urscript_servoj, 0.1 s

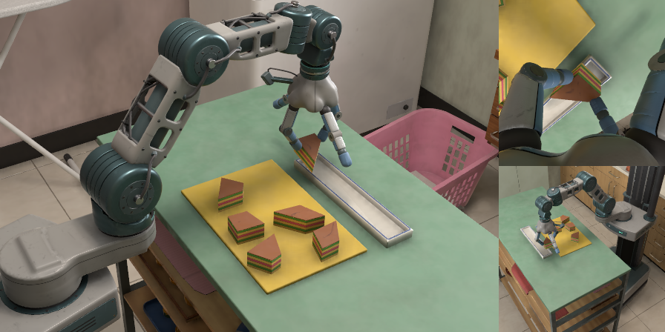R joints 14 -7 31 73 0 76 7, 667 -97 93, -1 0 -100, 97 -24 -1, 43, tips 0 -31 157, 129 0 134, 0 32 157, -128 0 134. Torso joints 530. Base. Camera -356 -944 982, 57 57 -59, 71 -70 1
servoj([0.2416, -0.1144, 0.5342, 1.2814, -0.0005, 1.3317, 0.1137])
rq_move(186)
set_thumb([0.000, -0.031, 0.157])
set_index([0.129, 0.000, 0.134])
set_middle([0.000, 0.032, 0.157])
set_ring([-0.128, 0.000, 0.134])
set_torso([0.530])
set_base([0.000, 0.000, 0.0000])

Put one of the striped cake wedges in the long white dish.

servoj([0.2330, -0.1095, 0.6122, 1.1706, 0.0120, 1.3558, 0.0836])
rq_move(210)
set_thumb([0.000, -0.024, 0.155])
set_index([0.129, 0.000, 0.133])
set_middle([0.000, 0.021, 0.153])
set_ring([-0.129, 0.000, 0.133])
set_base([0.000, 0.000, 0.0001])
